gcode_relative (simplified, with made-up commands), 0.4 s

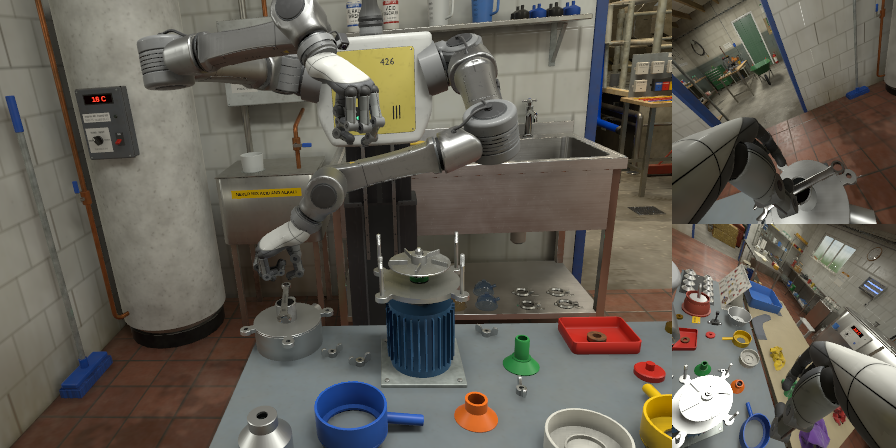R 654 -14 462, 0 0 -100, 71 71 0, 9, tips 17 33 122, 18 69 124, 7 47 80, -11 43 71. L 516 -201 157, -17 -3 -98, -18 98 0, 9, tips 17 -33 122, 18 -69 124, 7 -47 80, -11 -43 72. Base. Camera 1456 42 602, -94 -12 -32, -10 99 -7

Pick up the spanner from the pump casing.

T1 G91 G1 X0.0 Y0.0 Z0.0 A0.0 B0.0 C0.0 S8.8
T2 G91 G1 X0.0 Y2.1 Z-26.9 A0.1 B0.1 C-1.3 S8.9
